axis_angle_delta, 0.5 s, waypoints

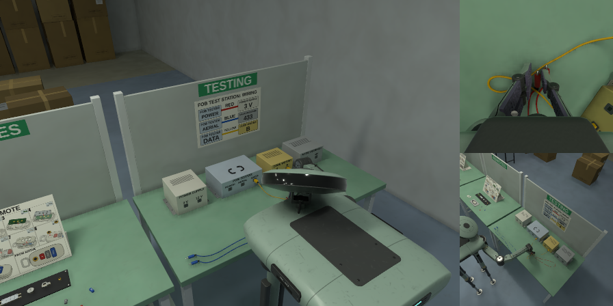R 662 -429 827, 23 5 -97, 95 20 23, 18. Base. Camera -446 599 1966, 75 -43 -50, -51 -86 -2

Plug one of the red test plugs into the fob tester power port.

position: 0.6 -2.7 -0.1
base: 0.0 0.0 0.0
